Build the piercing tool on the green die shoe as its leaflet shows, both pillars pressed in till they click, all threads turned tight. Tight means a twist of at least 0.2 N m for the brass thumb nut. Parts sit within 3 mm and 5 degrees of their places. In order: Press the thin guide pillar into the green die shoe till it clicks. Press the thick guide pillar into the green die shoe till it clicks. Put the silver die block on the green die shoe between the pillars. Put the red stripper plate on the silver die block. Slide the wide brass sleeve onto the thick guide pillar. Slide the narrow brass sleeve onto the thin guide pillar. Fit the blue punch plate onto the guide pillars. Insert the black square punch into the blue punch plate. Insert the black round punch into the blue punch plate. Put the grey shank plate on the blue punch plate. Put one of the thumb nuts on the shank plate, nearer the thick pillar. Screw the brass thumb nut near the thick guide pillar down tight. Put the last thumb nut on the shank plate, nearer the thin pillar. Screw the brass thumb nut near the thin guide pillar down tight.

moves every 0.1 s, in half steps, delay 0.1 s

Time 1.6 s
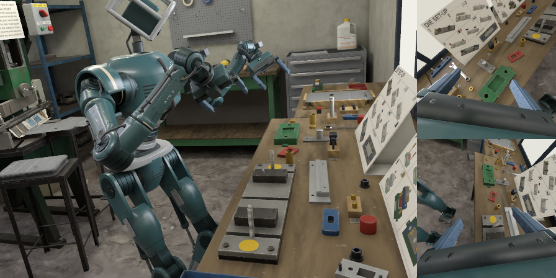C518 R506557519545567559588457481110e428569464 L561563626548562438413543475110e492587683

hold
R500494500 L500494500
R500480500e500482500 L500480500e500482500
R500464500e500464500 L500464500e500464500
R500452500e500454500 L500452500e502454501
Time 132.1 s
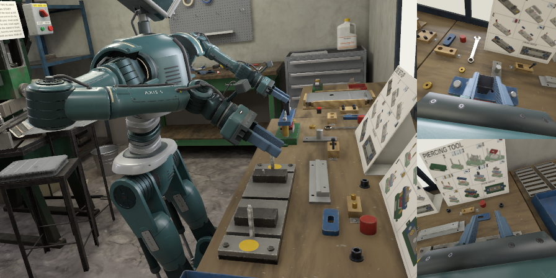C518 R528569435577559476470500404038e418526416 L570584619579558480473503404033e480520678

L498506499
L499510498500500500500
hold
hold
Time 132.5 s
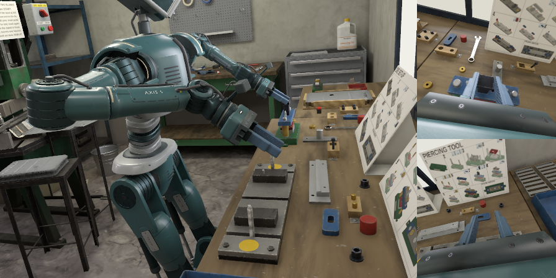C518 R528569435577559476470500404038e418526416 L570586619579558481473504404033e481521678

L498498501
hold
L500500500
L500512500
L500526500
L498540499
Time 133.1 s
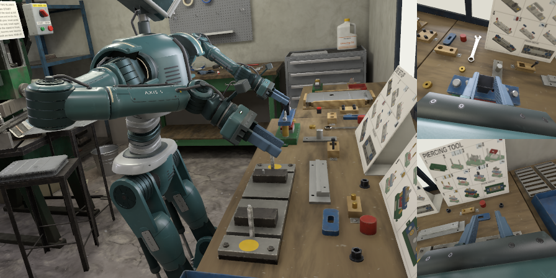C518 R528569435577559476470500404038e418526416 L570587619579558481473504404033e482522678

L498548499
L498540499
L498524499
L498508499
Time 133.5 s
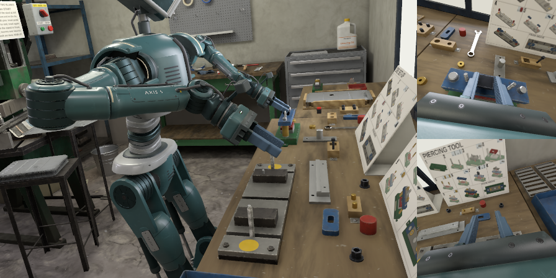C518 R528569435577559476470500404038e419526416 L570596619580557481474504404033e486524677

hold
hold
L499504498500500500510
L499504498500500500508
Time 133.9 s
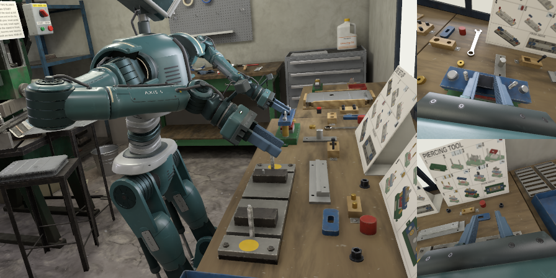C518 R528569435577559476470500404038e418526416 L570597619580557481474504404040e486525677

hold
hold
hold
hold
L493488504
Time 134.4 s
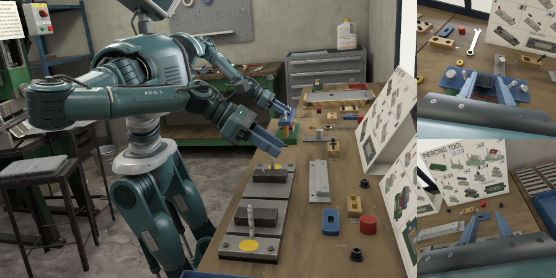C518 R528570435577559476470501404038e418526416 L570597618580557480473504404042e486525677

L486476502501500502490
L486460479502498508500
L492454448502496514500
L511468428505494524500
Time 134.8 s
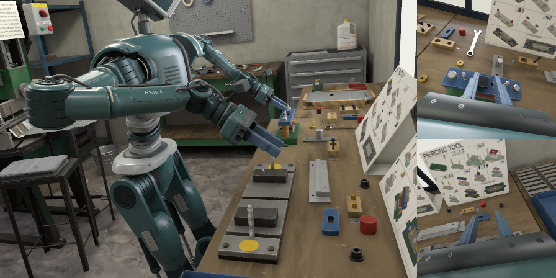C518 R528569435577559476470500404038e418526416 L567590614577562483475504403032e485523677

L529490417509494531500
L535504411508492535500e623556449
L537508411508492535500e624548432
L538504412508492535500e618536419
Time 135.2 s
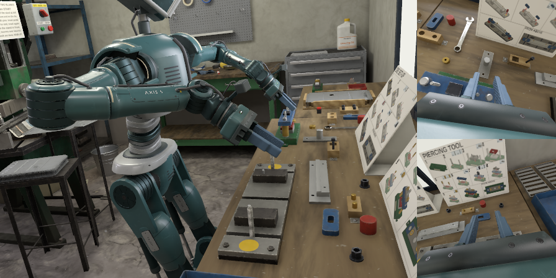C518 R528569435577559476470500405038e419526416 L574589596560579490480503402032e509534667

L534510415506490536500
L538506414506490536500
L538506412506490536500
L536506413503492534500
